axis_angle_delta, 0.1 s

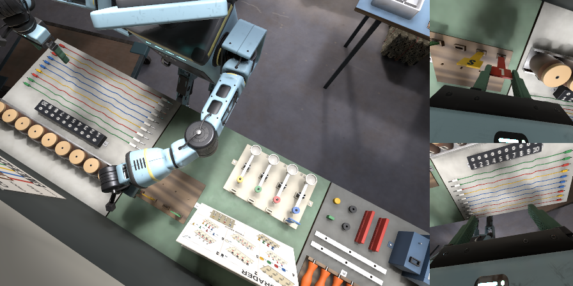R 362 -338 381, 0 0 -100, 0 -100 0, 110. L 628 90 127, 0 -1 -100, -1 -100 1, 43. Base. Camera 584 440 1107, -27 -15 -95, -48 88 0

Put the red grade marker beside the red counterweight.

right position: -0.1 0.0 0.0
left position: -1.5 2.0 2.8; rotation: 0.37 0.86 0.35 0.2; gripper: 3.3
base: 0.0 0.0 0.0
